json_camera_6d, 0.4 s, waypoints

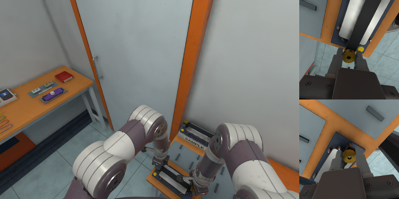R 220 442 732, 1 72 70, 13 69 -71, 29. L 53 359 819, 0 72 69, -43 63 -65, 29. Base. Camera 898, 0 -72 -69
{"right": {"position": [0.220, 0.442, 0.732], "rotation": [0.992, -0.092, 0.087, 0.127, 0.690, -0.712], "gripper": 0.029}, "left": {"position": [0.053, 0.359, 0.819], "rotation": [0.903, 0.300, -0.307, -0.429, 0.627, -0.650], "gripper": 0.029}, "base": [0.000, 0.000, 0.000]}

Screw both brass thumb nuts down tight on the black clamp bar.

{"right": {"position": [0.219, 0.443, 0.733], "rotation": [0.721, 0.481, -0.499, -0.693, 0.498, -0.521], "gripper": 0.021}, "left": {"position": [0.053, 0.359, 0.818], "rotation": [0.240, 0.676, -0.697, -0.971, 0.166, -0.174], "gripper": 0.023}, "base": [0.000, 0.000, 0.000]}
